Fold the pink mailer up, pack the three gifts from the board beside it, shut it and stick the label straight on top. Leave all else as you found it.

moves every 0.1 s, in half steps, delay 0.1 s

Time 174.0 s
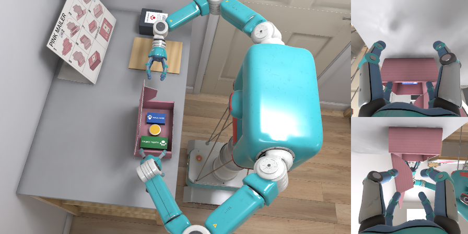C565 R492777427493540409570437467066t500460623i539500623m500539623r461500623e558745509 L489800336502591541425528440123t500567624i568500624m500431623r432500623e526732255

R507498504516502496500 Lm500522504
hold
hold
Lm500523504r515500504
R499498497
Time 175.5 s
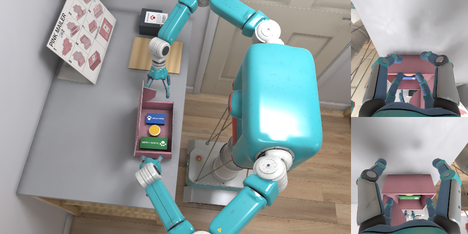C565 R493796420498593463568474431120t500433623i566500623m500567624r433500624e538719493 L488792330500589546429532438044t500535624i523500622m500478621r477500622e530728251

R503508486 L476426433570476503500t500501499i504500500m500496500r496500500
R502512492 L473442443568476507500t500510503i522500509m500478509r478500509
R501514498 L469462457557476510500t500520503i534500509m500466510r466500509
R500516500 L469480470548476509500t500516502i527500505m500472506r473500505
R502518501 L470490480541478510500
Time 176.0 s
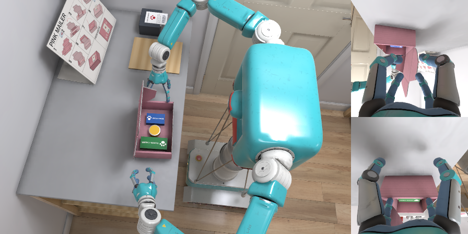C565 R494799418498593463568474431122t500432623i568500623m500568624r433500624e536721491 L481776316482551584438561450058t500539623i533500623m500467623r467500623e551730236

R503516499m500499500 L476494489530484508500i508500500
R504514500 L489498496513492505500t500501500
Rm500496501 L498498499503498502500
Rm500495502
Rm500494502
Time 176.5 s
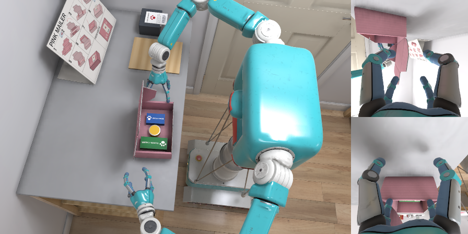C565 R493800418498592461568473432126t500432623i568500623m500571622r431500623e536722491 L477775314471534590440566456077t500545623i545500623m500455624r456500623e555739235

L482500503508500507500
R505510499505498499500m500493502 L448502510525500517500
Rm500492503 L431506520534500522500
Rm500492503r502500501 L432506535533500523500
Rm500491503 L449502553522500517500
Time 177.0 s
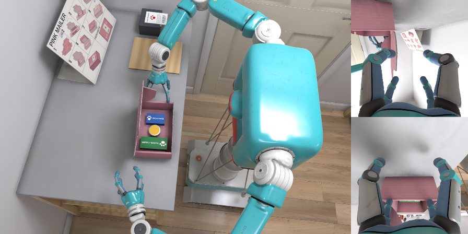C565 R493800418498592461567472432126t500432623i568500623m500571622r431500623e536722491 L465775317469514594432565468077t500545623i545500623m500455624r455500623e550751240

Rm500490503 L472498569
L501498567
Rm500489504r503500501 L528502551
L551504536t500499500i499500500m500501500
Rm500488504 L566504529
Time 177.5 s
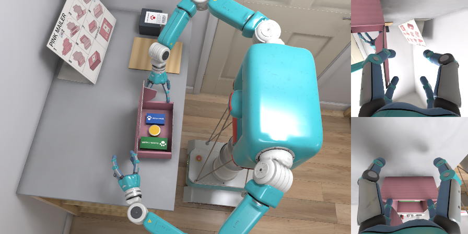C565 R493800418498592461567472432126t500432623i568500623m500571622r431500623e536722491 L464776332468506595428564472077t500545623i545500623m500455624r455500623e544761249

Rm500487504 L566504538t500495500i495500500m500505500r505500500
L551502555500504500500t500495500i495500500
Rm500486503r503500501 L534500570500510500500t500489500i490500501m500512500r512500500
L514498575500518500500t500491498i488500498m500511498r513500498
Rm500486503 L501500570498526499500t500482495i474500492m500523493r525500492
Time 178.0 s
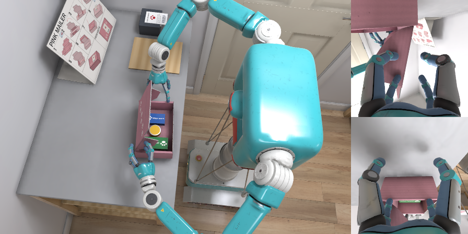C565 R494800418499592461568472432124t500432623i568500623m500569623r432500623e536722491 L477777345473506596427563475056t500536623i536500623m500466622r463500623e548763247

Rr503500501 L490498554496534500500t500472488i462500480m500534483r537500481
Rr504500501 L485496538496534500500t500474488i467500481m500531483r533500482
L484496523496526500500t500481490i478500486m500525485r525500486
Rm500486504 L488498514497516501500t500488494i485500492m500518490
R503512499m500485504 L489500512497510501500m500518489r520500488
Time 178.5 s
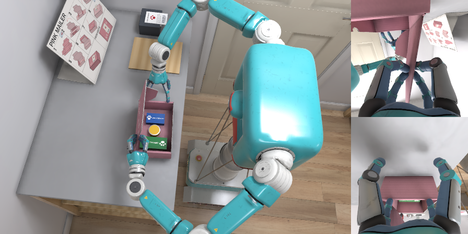C565 R494800418498592460567472432124t500432623i568500623m500569623r432500623e537722491 L475776355498508600423563494012t500515616i509500613m500489615r487500615e534761259

L491500511498506499500t500493496i490500495m500512493r514500492
Lt500499500i498500500m500504498r506500498
Rm500484504r502500501 L501500503t500500501i499500501m500503499r505500499
L502502492t500504503i506500505m500496503r498500503
L503500471t500509505i515500508m500487507r489500506
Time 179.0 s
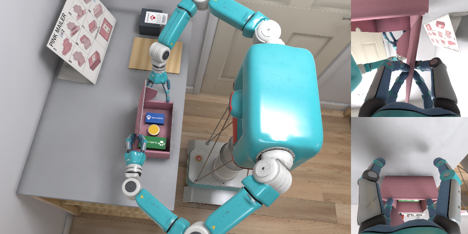C565 R493800418497592460567472431124t500432623i568500623m500569623r433500623e537722491 L474777355502509600423564496014t500516618i509500615m500489616r487500616e531760261

Rm500483504 L500496444t500510504i517500507m500485507r487500506
L502496425t500509503i513500504m500486505r487500504
Rr502500501 L506500421t500505501i507500502r493500502
L513500425t500508500i510500501m500491500r491500501
Rm500483503 L517498429t500507500i510500501m500492500r492500500
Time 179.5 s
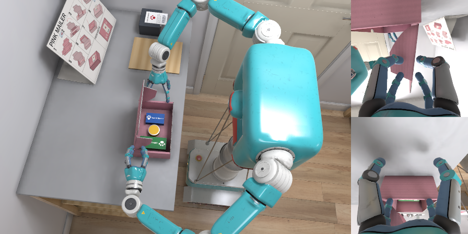C565 R493800418498592460567472432124t500432623i568500623m500569623r433500623e536722491 L475777338502509600423563496044t500529623i526500623m500472624r472500623e537758254

L512480435482500495500i508500500
Rm500482503 L500446444455500486500m500497500
Rr502500501 L491442463455498486500
L494468483477498492500
Rm500482504 L499494495495500497500
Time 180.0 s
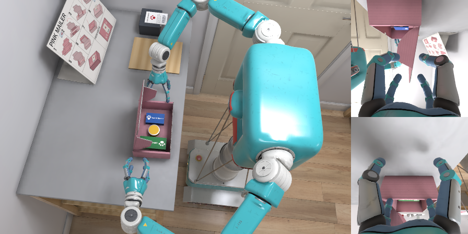C565 R493800418498592460567472432123t500432623i568500623m500569623r432500623e536722491 L477769324502533594428566478056t500535623i535500623m500465624r465500623e540741244

hold
hold
Rm500481504
hold
hold
L497500501
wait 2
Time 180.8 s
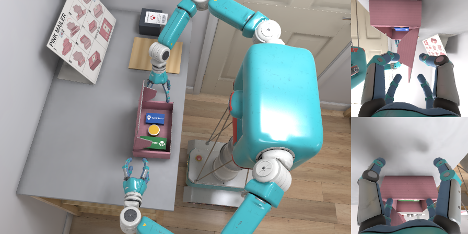C565 R493800418498592460567472432123t500432623i568500623m500569623r432500623e536722491 L476769324503534594429566478056t500535623i536500623m500465624r465500623e540740244

Rm500480504
L500494500497502505500t500504500i503500500m500496500r496500500
L502478501485516530500t500508500i507500500m500493500r493500500
L501460503471532559500t500503500i503500500m500497500r497500500
L500452504462540570500t500508500i508500500m500492500r492500500
Rr502500501 L500454504459544571500t500503500i504500500m500496500r496500500
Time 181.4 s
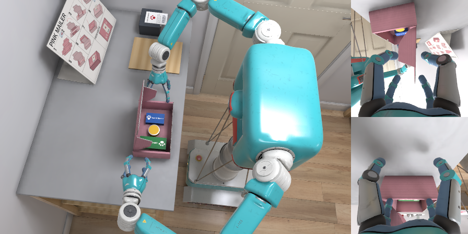C565 R493800418498592460567472432123t500432623i568500623m500568623r432500623e536722491 L477765324505545589413546481066t500540623i540500623m500461624r460500623e538736244

Rm500480504 L500458507460544569500t500510500i511500500m500489500r489500500
L501462510459544567500t500503500i504500500m500496500r496500500
L502468513457544567500t500510500i510500500m500490500r490500500
L502476517454546564500t500504500i504500500m500496500r496500500
L501484531446546550500t500511500i511500500m500488500r489500500
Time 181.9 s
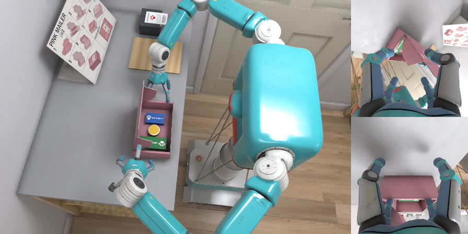C565 R493800418498592460568472432123t500432623i568500623m500568623r432500623e536722491 L477755326496578563403480517085t500549623i549500623m500451624r451500623e534723247

Rm500480504r503500501 L501488547434544538500t500503500i504500500m500496500r496500500
L497490565426542529500t500510499i510500499m500490499r490500499
L497492581426538520500t500504499i503500499m500497499r497500499
L502494600447524511500t500510500i510500500m500490500r490500500
L507498617473510503500t500503501i502500500m500498500r498500500
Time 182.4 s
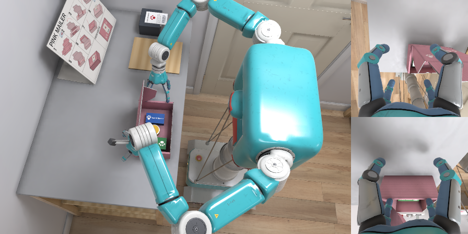C565 R494800418499592460568472432122t500432623i568500623m500568623r432500623e536722491 L476753339482598512431479569108t500561623i560500623m500440623r440500623e518712269

L509504621490502497500t500507500i508500500m500492500r492500500
L509508621497500494500t500507500i508500500m500492500r492500500
R503514502 L508510615
Rr504500501 L507516605501500498500
L503526580
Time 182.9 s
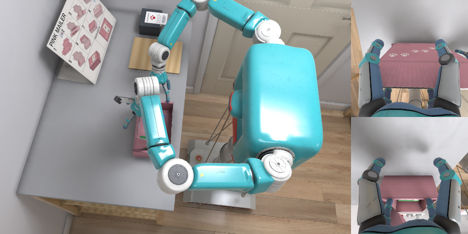C565 R493800418499592460568471432123t500432623i568500623m500568623r432500623e536722491 L478754371485599500434490574126t500572623i572500623m500428623r428500623e508710303

L500536556501500503500
L507542527502500517500
L519542506503500532500
Rm500480505 L532534497502500536500
L537540496501500535500
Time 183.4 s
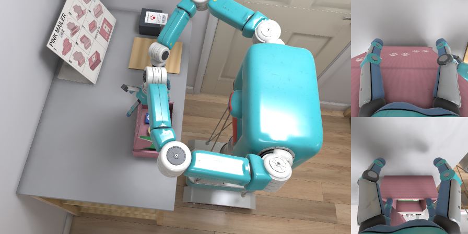C565 R494800418499592460568471432122t500432623i568500623m500568623r432500623e536722491 L480763384473596501436481574126t500573623i573500623m500427624r427500623e508713313

L519552495501500547500
L500558496502500561500
Rm500482503 L481546496503500564500
Rm500482503r502500501 L469522498503500559500t500499500
L464514498501500547500e502508524
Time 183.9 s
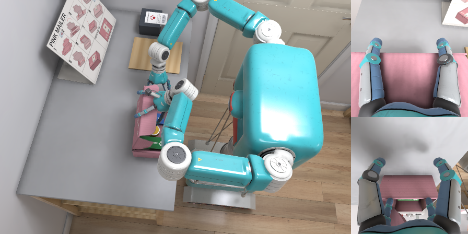C565 R494800417499592460568471432121t500432623i568500623m500566624r433500623e536723491 L484771384430571504453450573126t500574623i574500622m500427624r427500623e508715313

Rm500483503 L464508498500500537500i497500501e502504517
Rr501500501 L464502498500500539500e502506524
Rm500483502r501500500 L469500498501500542500t500498500e506496534
L480500498500500528500i498500501e506490529
Rm500483503 Le503498511
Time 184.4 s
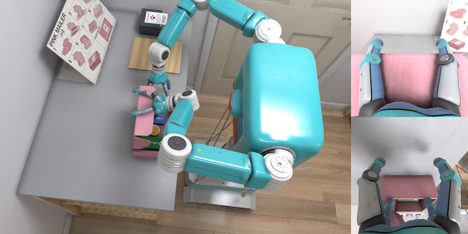C565 R494800417499592460568471432122t500432623i568500623m500567624r433500624e536722491 L475770385407537505478434572126t500572623i572500623m500427624r427500623e509715321

Rm500484503 L495498497501498503500t500500501
hold
hold
Rm500484503 L514480496498500464500
L533456496494500430500
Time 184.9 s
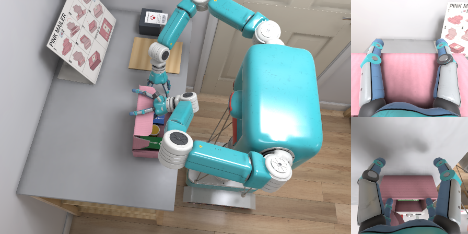C565 R494800417499592460568471432121t500432623i568500623m500567623r432500623e536723491 L475770385406533505481433572126t500573624i572500624m500427624r427500623e509715322

L541434496497500434500
L542422499498500451500i501500500
Rm500484503 L538418499499500465500
L529416498499500474500
Rm500485504 L517416498497500468500
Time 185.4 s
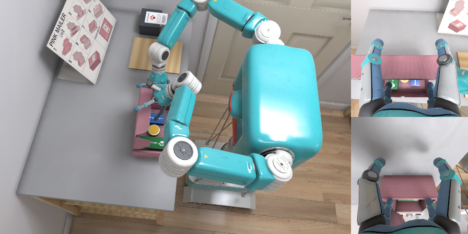C565 R494800417499592460568471432122t500432623i568500623m500567623r432500623e536723491 L486754384433575504452453574126t500572624i572500624m500427624r427500623e511701311

Rr501500501 L500424500497500461500
L463448504498500460500
L430476506498500460500
L421512505497500461500
Rm500485503 L429534503498500464500
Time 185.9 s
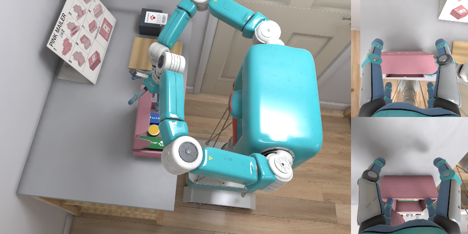C565 R494800418499592460568471432122t500432623i568500623m500567623r432500623e536723491 L481739384462593502439473575126t500572624i573500624m500427624r427500623e512696312

L458528501500500477500
hold
hold
hold
L497498501
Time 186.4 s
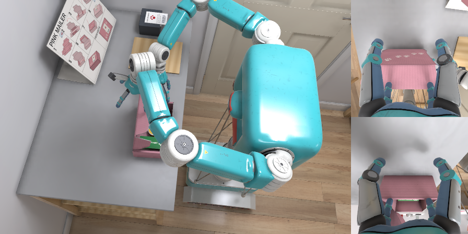C565 R494800418499592460568471432122t500432623i568500623m500568623r432500623e536723491 L472744385480598501435486575126t500572624i573500624m500427624r427500623e511702318

hold
L510506499
Rm500485503 L529522498499500497500
Rr502500500 L540534498
L545540498500500496500
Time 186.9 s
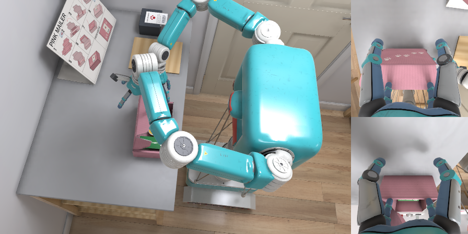C565 R494800418499592460568471432122t500432623i568500623m500568623r432500623e536723491 L474746385480598501435486575126t500572624i573500624m500427624r427500623e511703317

L543544497499500495500
L539546497499500495500
L536548498500500496500t500501499
Rr502500501 L532550497500500496500
L527552497499500495500
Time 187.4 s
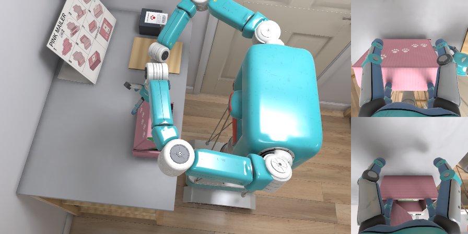C565 R494800418499592460568471432122t500432623i568500623m500568623r432500623e536723491 L486758384484599502435489575126t500572624i573500624m500427624r427500623e509708313

L522556499499500495500
L514560499499500495500m500501499
L508562498499500495500m500502500r502500501
Rm500486503 L503558499m500502500r503500501
L498552499500500500500
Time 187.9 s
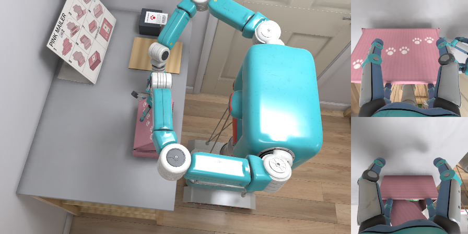C565 R494800418499592460568471432122t500432623i568500623m500567623r432500623e536723491 L492773384491600501434493575126t500573623i573500624m500426622r425500622e508716312

Rr503500501 L496546500m500503501r504500501
L494538499r505500502
L494534499m500504502
L498530499500500507500m500505502
L505528499501500514500m500505503r506500503
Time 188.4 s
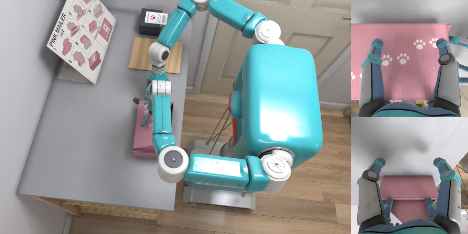C565 R494800418499592460568471432122t500432623i568500623m500568623r432500623e536723491 L493785384492600501434494575126t500573623i573500624m500425622r425500622e507723312

L508528498500498521500m500506503r506500503
L505522499501498519500r507500503
L498510499m500507503
hold
Rr503500502
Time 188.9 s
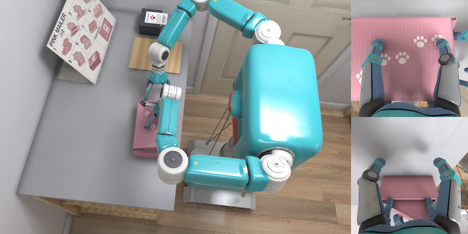C565 R494800418499592460568471432122t500432623i568500623m500567623r432500623e536723491 L496791384480598502435486575126t500573623i573500624m500426623r426500623e507724312

Rm500486504 Lr507500502
L500500500498500499500
L516498500500500493500
L530498501500498488500r505500502
Rr503500500 L535498499498498487500
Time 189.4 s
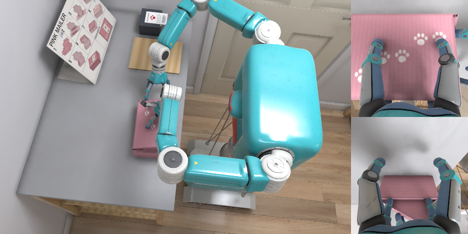C565 R494800418499592460568471432122t500432623i568500623m500568624r432500624e536723491 L498791384483598501435488575126t500573623i573500623m500429624r430500624e507724312

Rm500486503 L539500500498500487500t500498501i498500500m500499499r501500501
L542500499499500486500t500496502i496500501m500497498r496500499
Rm500486503 L543502497499500486500i496500501m500496498r495500498
L542504499499500486500t500495502i496500501m500497499
L539510500500500488500t500495502i496500502
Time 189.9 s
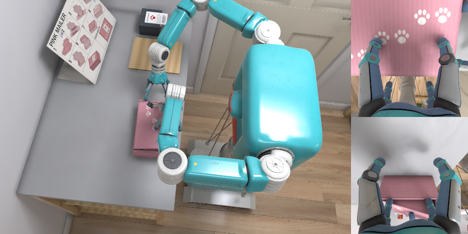C565 R493800418499592460568471432123t500432623i568500623m500568623r432500623e536723491 L508791383494600500433495574126t500575622i574500622m500429623r430500624e507726312

L535516499500500493500
L527522497499500495500
L517524498t500497501
Rt500503501i496500501m500492502r506500502 L510518499t500498500i499500500m500501500
Rt500507502i489500503m500489503r512500503
